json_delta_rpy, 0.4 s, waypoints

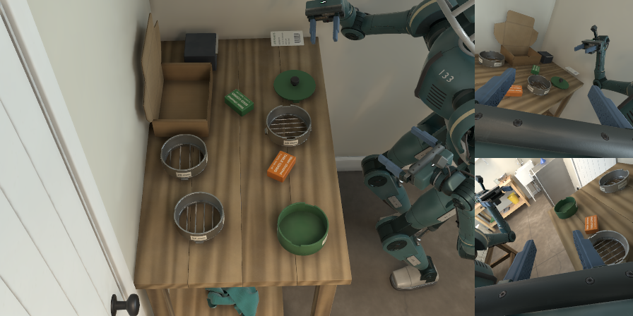R 425 -145 303, 16 93 -34, 92 -27 -29, 56. L 308 286 316, 56 -83 -7, -81 -56 13, 110. Base. Camera 762 1190 1515, -3 -60 -80, -100 8 -3

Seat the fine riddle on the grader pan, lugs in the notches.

{"right": {"position": {"x": 54.5, "y": 56.6, "z": -57.1}, "rotation": {"roll": -17.1, "pitch": 6.1, "yaw": -18.9}, "grip": 0.33}, "left": {"position": {"x": 0.0, "y": 0.1, "z": 0.0}}}
